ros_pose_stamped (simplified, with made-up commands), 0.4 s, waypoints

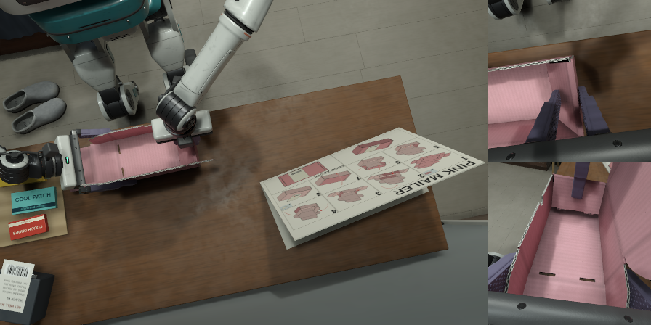R 453 -43 22, 6 82 -57, 100 -7 0, 128. L 466 132 53, 0 -6 -100, 9 99 -6, 31. Camera 705 211 997, -15 5 -99, 29 96 0
right_pose: {position: {x: 0.4527, y: -0.0426, z: 0.0215}, orientation: {x: -0.649, y: -0.605, z: -0.339, w: 0.314}}
right_gripper: {position: 0.1280}
left_pose: {position: {x: 0.4661, y: 0.1325, z: 0.0532}, orientation: {x: -0.045, y: -0.999, z: 0.030, w: 0.000}}
left_gripper: {position: 0.0312}

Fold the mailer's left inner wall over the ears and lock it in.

right_pose: {position: {x: 0.4527, y: -0.0424, z: 0.0212}, orientation: {x: -0.648, y: -0.605, z: -0.339, w: 0.314}}
left_pose: {position: {x: 0.4668, y: 0.1368, z: 0.0278}, orientation: {x: -0.045, y: -0.999, z: -0.001, w: -0.001}}
left_gripper: {position: 0.0301}
